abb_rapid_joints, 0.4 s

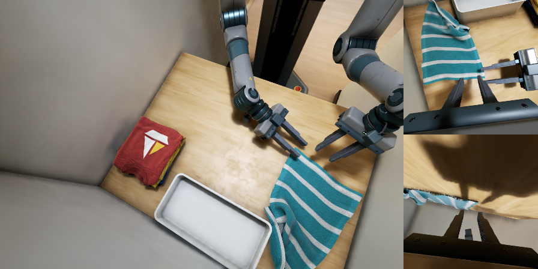R joints 3 -4 -23 88 -125 50 -72, 520 154 46, 35 85 -39, -94 34 -8, 41. L joints 10 -3 10 117 14 -113 -23, 533 220 112, 27 -25 -93, -37 -92 14, 41. Torso joints 861. Camera 789 -23 812, -27 -21 -94, -31 94 -12
T_ROB_R: MoveAbsJ [2.5,-3.7,-22.9,88.2,-125.0,50.4,-71.7], vmax, fine, tool0;
T_ROB_R: g_MoveTo 41.1;
T_ROB_L: MoveAbsJ [10.2,-2.5,9.8,116.9,14.1,-112.6,-23.4], vmax, fine, tool0;
T_ROB_L: g_MoveTo 41.1;
Set_torso [860.8];

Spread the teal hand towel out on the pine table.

T_ROB_R: MoveAbsJ [4.0,-5.5,-23.4,81.5,-122.4,46.2,-76.5], vmax, fine, tool0;
